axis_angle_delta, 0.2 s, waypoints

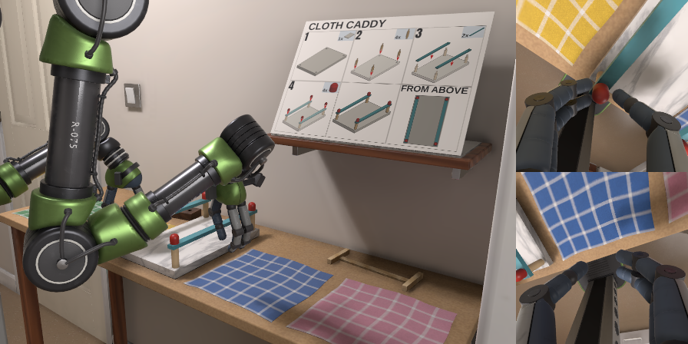R 328 -249 147, 12 6 -99, -28 -95 -9, 34, tips 0 -26 146, 12 25 147, -12 25 147. L 352 111 104, 0 1 -100, 52 -86 0, 25, tips 0 22 145, 12 -20 147, -12 -20 147. Base. Camera -332 -792 501, 79 56 -24, 58 -81 1

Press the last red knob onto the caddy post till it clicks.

right position: 0.0 0.0 0.0; rotation: 0.92 0.39 -0.01 0.1; gripper: 3.4; thumb: 0.0 0.0 0.0; index: 0.0 0.0 0.0; middle: 0.0 0.0 0.0
left position: 0.0 -0.1 -0.4; gripper: 2.5; thumb: 0.0 0.0 0.0; index: 0.0 0.0 0.0; middle: 0.0 -0.1 0.0
base: 0.0 0.0 0.0
